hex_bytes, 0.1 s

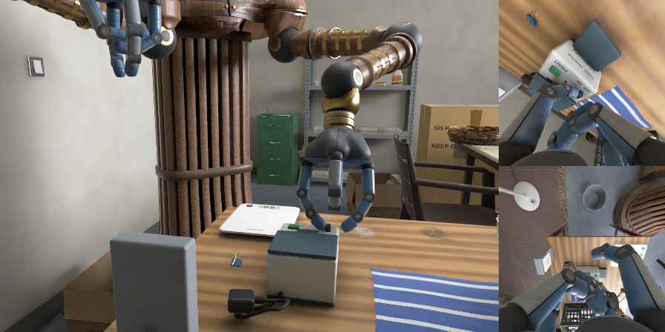R -213 -33 693, 0 100 0, 86 0 51, 0, tips 0 34 116, 38 0 179, 0 -7 140, -38 0 179. L 157 251 696, -10 91 -41, 22 42 88, 0, tips 0 -35 115, 23 0 179, 0 7 140, -22 0 179. Camera 1112, 0 20 98, 100 0 0

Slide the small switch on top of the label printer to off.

800800800800800800FFF8008008008008008008008008008008008007FE7F37F5800800800FFF8008008007F18037FE800800800800800800
